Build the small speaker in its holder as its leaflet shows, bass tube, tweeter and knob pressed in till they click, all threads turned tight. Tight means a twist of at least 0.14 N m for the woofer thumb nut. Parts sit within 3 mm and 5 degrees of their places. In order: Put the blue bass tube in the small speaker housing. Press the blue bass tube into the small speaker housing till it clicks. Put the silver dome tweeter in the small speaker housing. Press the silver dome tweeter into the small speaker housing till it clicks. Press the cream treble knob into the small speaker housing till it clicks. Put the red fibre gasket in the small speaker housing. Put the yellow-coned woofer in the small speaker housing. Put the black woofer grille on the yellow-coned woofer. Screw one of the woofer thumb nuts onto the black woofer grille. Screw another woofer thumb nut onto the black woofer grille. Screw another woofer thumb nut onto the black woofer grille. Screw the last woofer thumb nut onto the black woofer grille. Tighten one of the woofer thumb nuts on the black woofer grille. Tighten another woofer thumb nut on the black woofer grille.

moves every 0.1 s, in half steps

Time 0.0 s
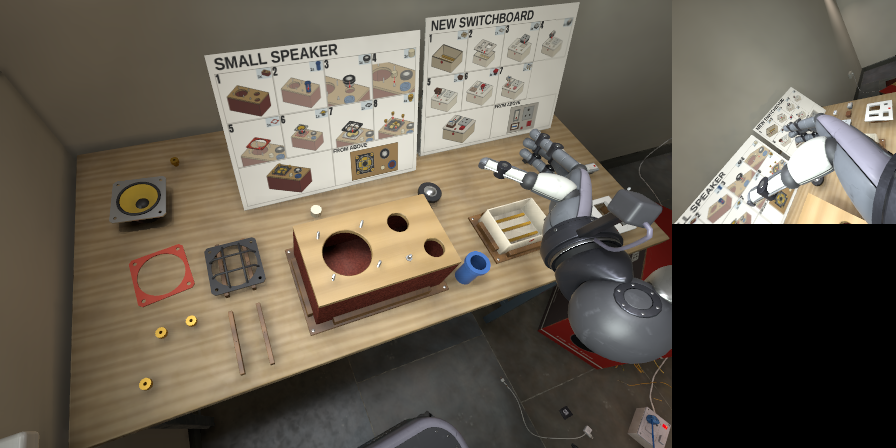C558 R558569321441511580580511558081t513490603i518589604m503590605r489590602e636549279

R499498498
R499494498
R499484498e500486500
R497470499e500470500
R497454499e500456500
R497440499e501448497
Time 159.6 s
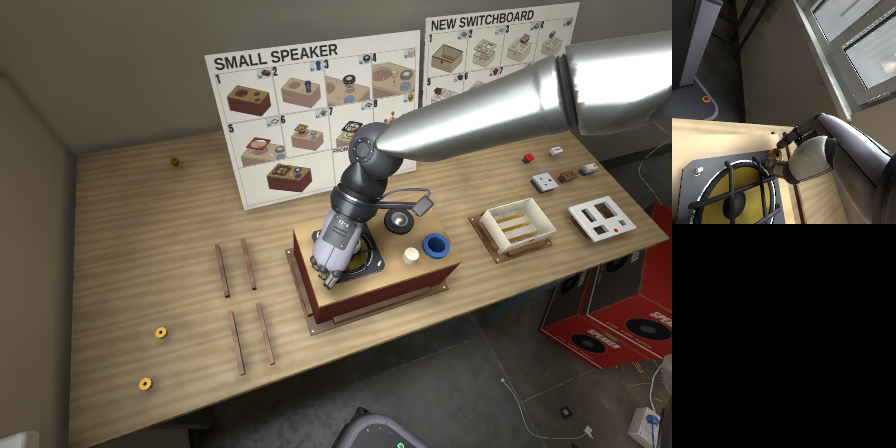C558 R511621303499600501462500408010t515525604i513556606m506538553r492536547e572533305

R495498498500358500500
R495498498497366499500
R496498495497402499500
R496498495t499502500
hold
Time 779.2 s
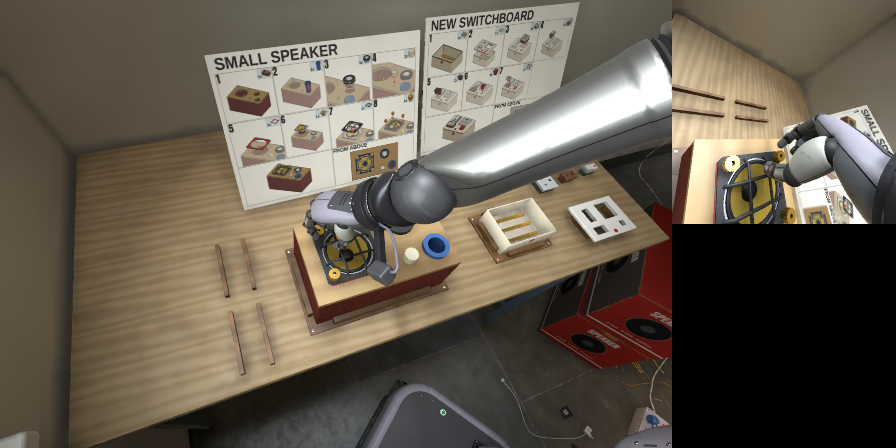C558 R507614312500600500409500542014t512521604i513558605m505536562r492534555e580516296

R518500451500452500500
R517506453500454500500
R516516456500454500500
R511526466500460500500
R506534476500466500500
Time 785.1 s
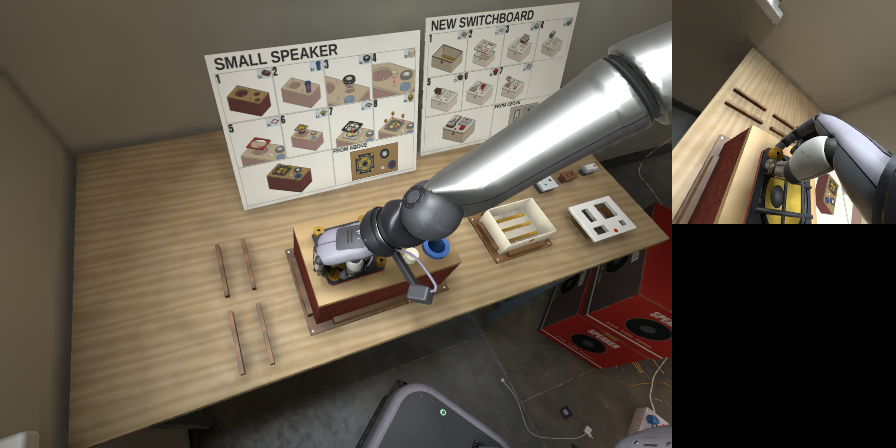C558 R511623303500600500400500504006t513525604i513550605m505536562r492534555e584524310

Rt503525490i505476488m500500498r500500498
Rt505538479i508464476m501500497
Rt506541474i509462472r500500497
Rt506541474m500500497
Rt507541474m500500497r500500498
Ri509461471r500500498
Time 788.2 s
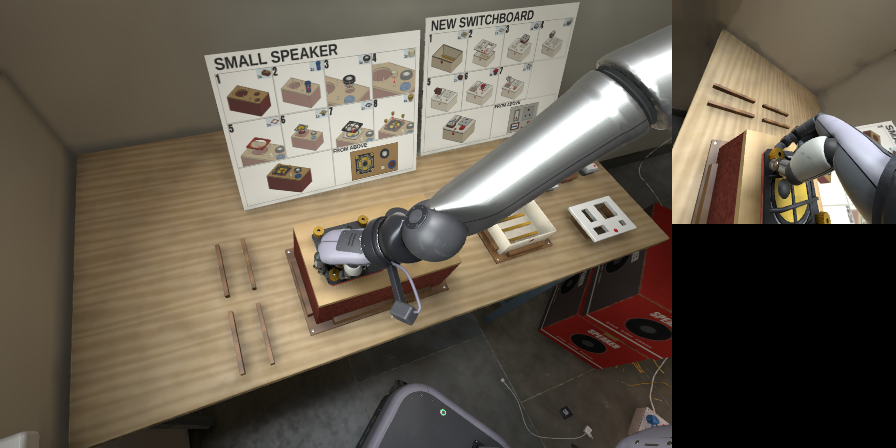C558 R511623303500600500405500530004t508527603i514549605m506537553r492536546e584526313

hold
hold
R499498496500508500500t514540474
R499498496500514500500
R499498496502514499500
hold
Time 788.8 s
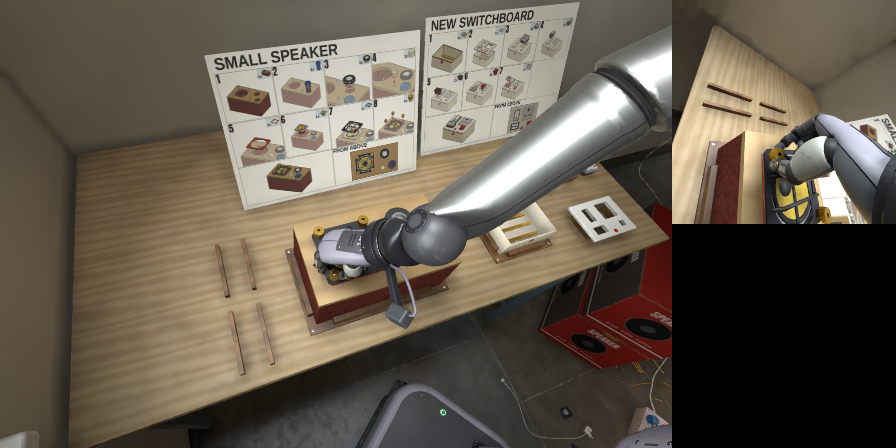C558 R511623303500600500407500536004t508527603i514549605m506537553r492536546e584527312

Rt515541473
hold
hold
R499498496500506500500
R499498496500512500500
R499498496500512500500t516541473i510463473
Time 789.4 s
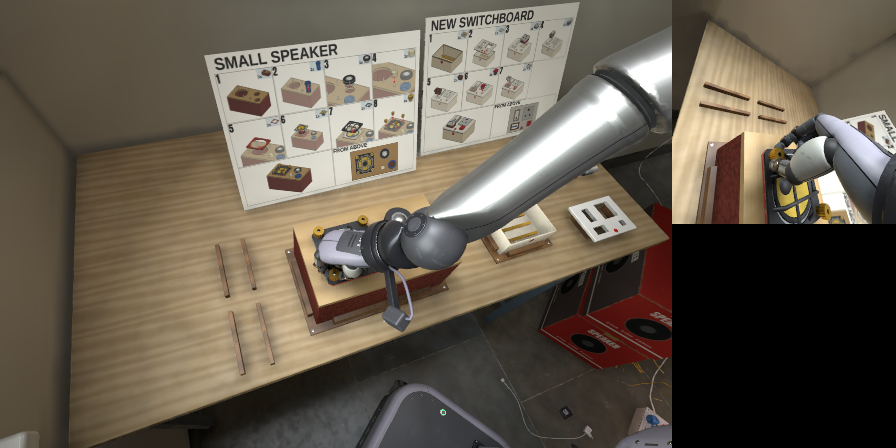C558 R511623303500600500408500540004t508527603i514549605m506537553r492536546e583526312

hold
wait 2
Rt515535481i507470482
Rt506513496i502489496
R499498496499502498500t500499500i500501500
Rt500498500i500502500
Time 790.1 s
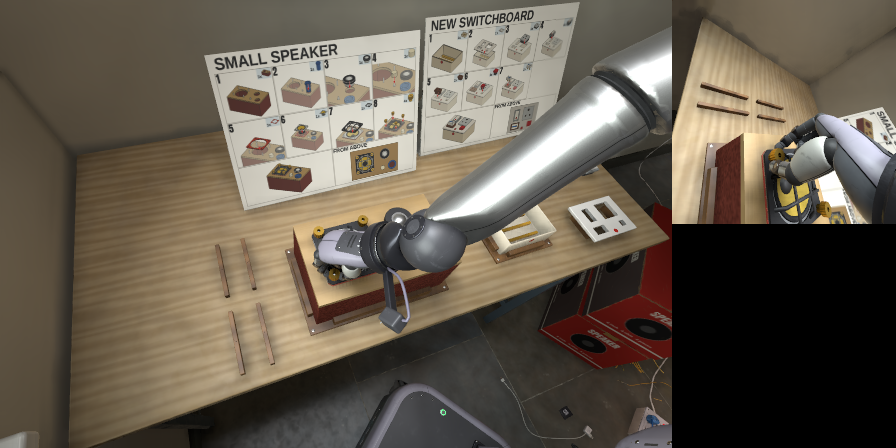C558 R510623303500600500409500542007t507525603i514551605m506537553r492536546e583526312

Rt501497500i499503500
Rt501497500i499503500
Ri500503500
Ri500501500
Rt503499500i500501500m500499504r500499504
Rt504500501m500500505r500498506
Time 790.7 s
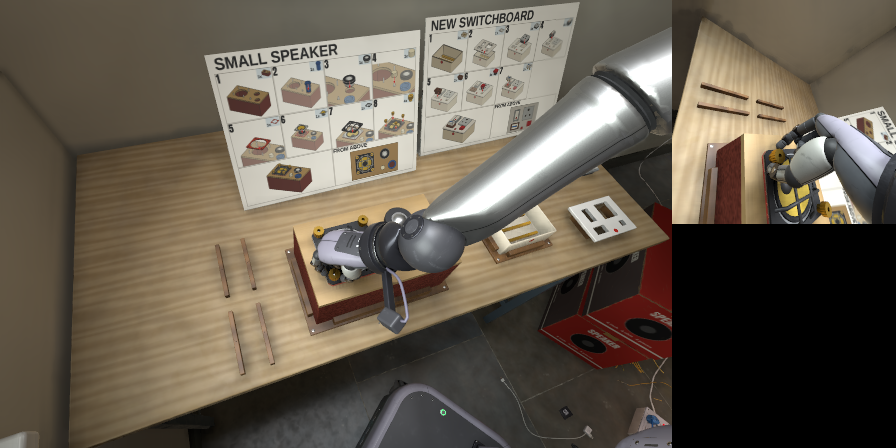C558 R510623302500600500409501542012t508522603i513554605m506537554r492535547e582526311

Ri500502500m500500505r500498507
Rt502501501m500498504
Ri499501500m500499503r500500503
Rt501500500m500499503
Rt501500500
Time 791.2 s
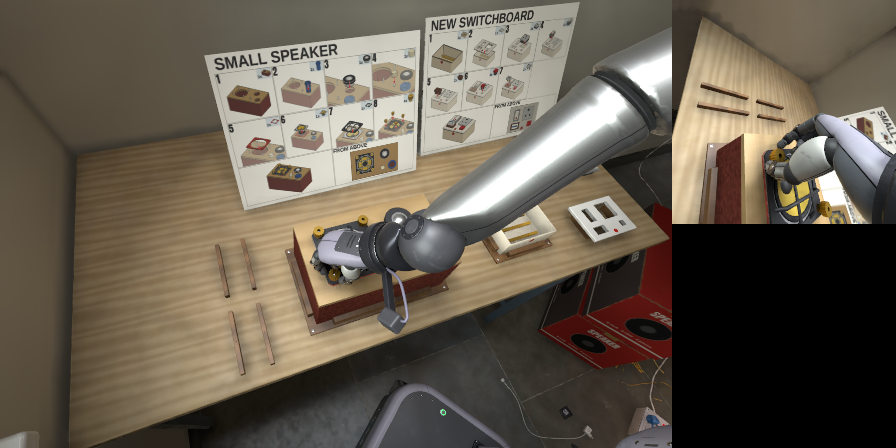C558 R510623302500600500409501542011t512522604i513556605m506535561r492534555e582526311

R501488497t501498500i500502500m500501501
R502470499m500501501
R509454512500498500500
R525448533500494500500
R541456560500492500500e571476514
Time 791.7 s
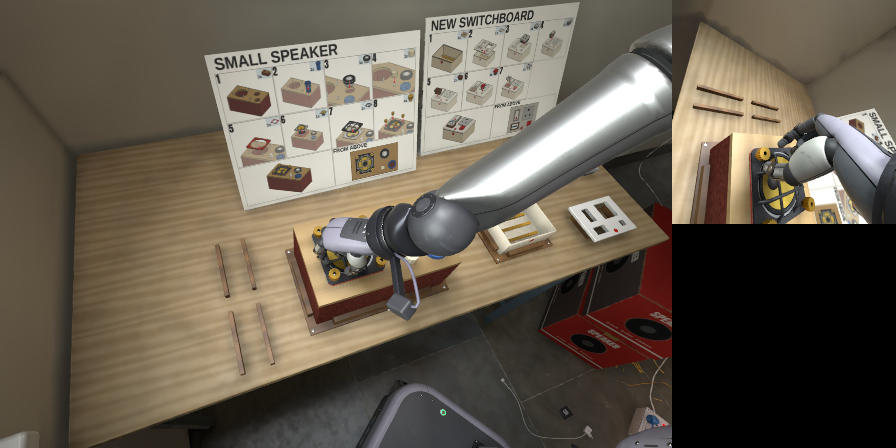C558 R512616306501600500409501541014t512520605i513558605m506536562r492534555e586522310

R556474582500492500500e577486525
R562488592500490500500
R562496592500490500500
R554504578500492500500
R541512560502494499500
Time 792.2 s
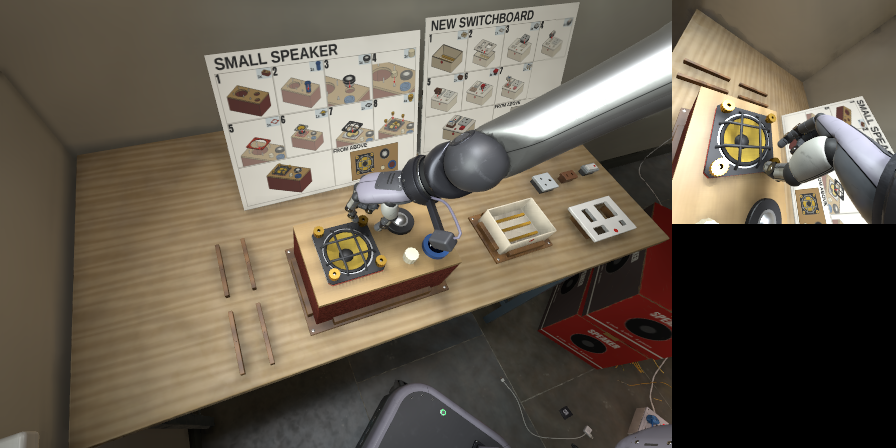C558 R524614323500600499406500535015t512520605i513558605m506536562r492534555e600520314

R527514539
hold
hold
R502502499500500500500
hold
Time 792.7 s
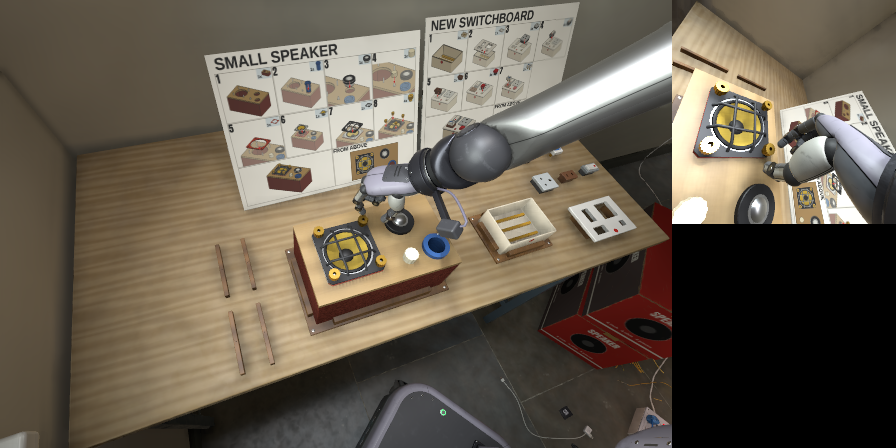C558 R527616327500600500406500534015t512520605i513558605m506536562r492534555e603521316

hold
R499498498
hold
hold
R501478496t500495500i500504500e499480479
R504456494t500488500i500512500e508466465
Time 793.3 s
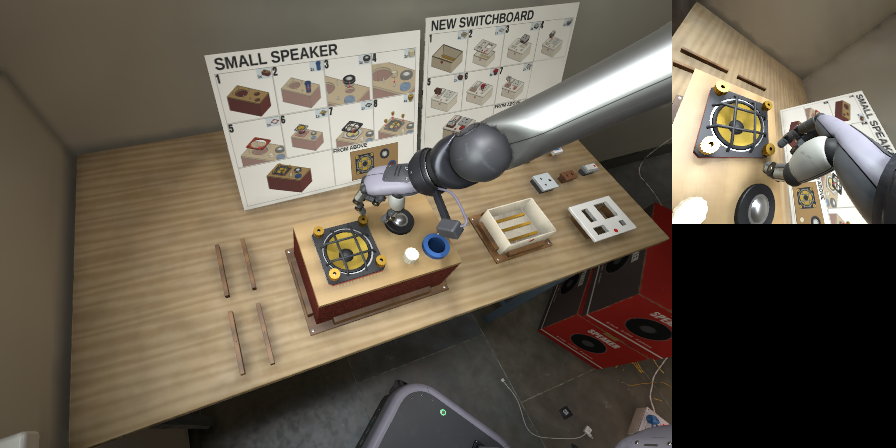C558 R527615327500600500406500534016t512519605i513559605m506536562r492534555e603520315

R515430488e541464468
R530414476e578472480
R552416462e602476482
R566426448e615488488
R567448446499498498500e629542532
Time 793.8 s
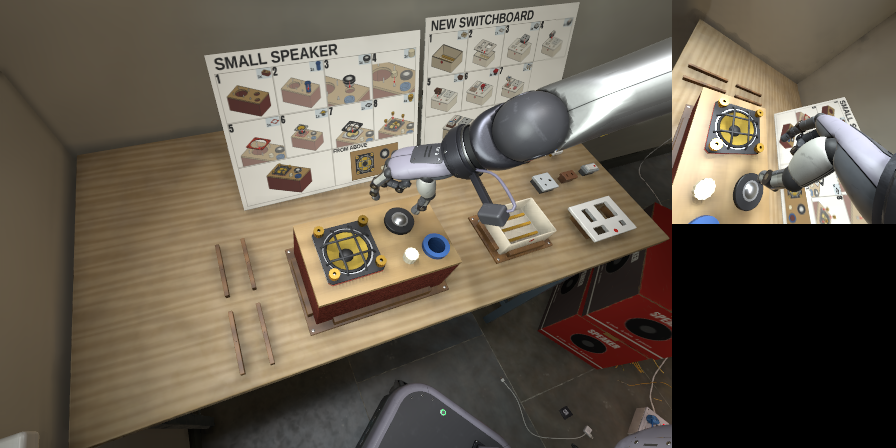C558 R534600323500600500406500534032t512509605i513570605m506536562r492534555e617514310

R559466451e629598572
R549476461e615632586
R544480469e591634573
R542480470e568622552
R535484472e548594533
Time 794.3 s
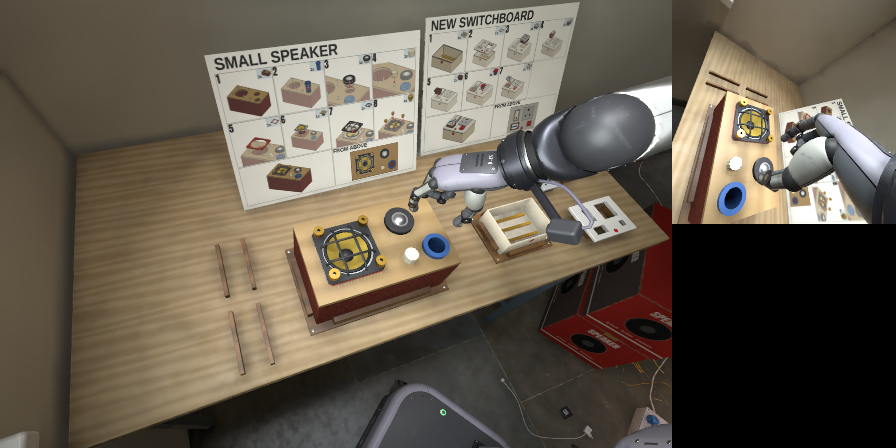C558 R545595315500600500406500533032t512508605i513570605m506536562r492534555e639536323

R523490481
hold
R503498497500500500500
hold
hold
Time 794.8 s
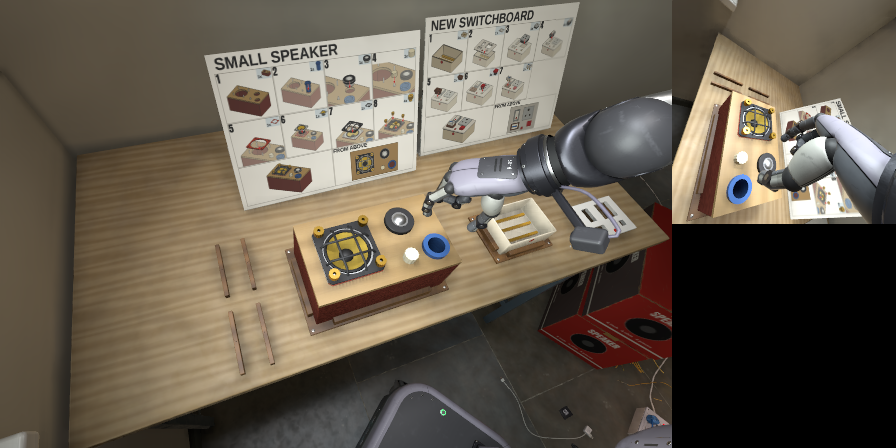C558 R548593313500600500406500533032t512508605i513570605m506536562r492534555e642543325

hold
hold
hold
hold
hold
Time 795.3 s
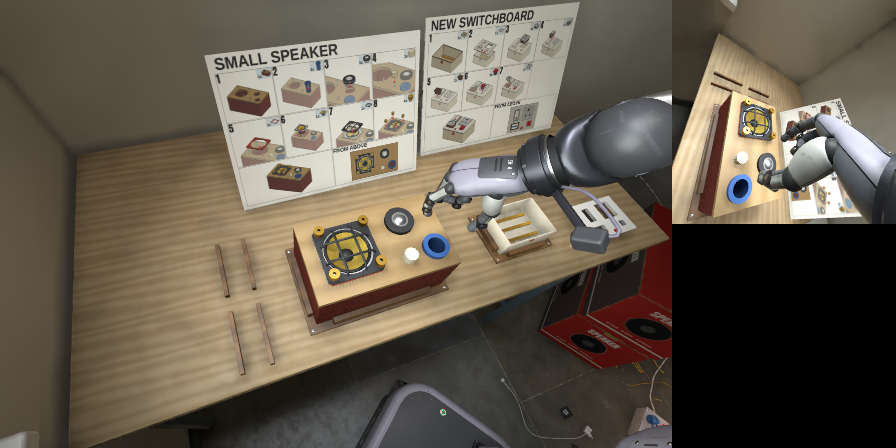C558 R548593313500600500406500533032t512508605i513570605m506536562r492534555e642543325

hold
hold
hold
hold
hold
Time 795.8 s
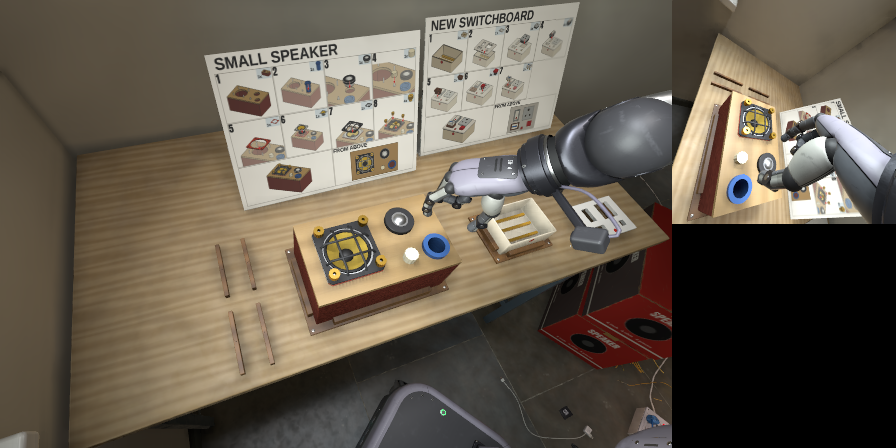C558 R548593313500600500406500533032t512508605i513570605m506536562r492534555e642543325

done
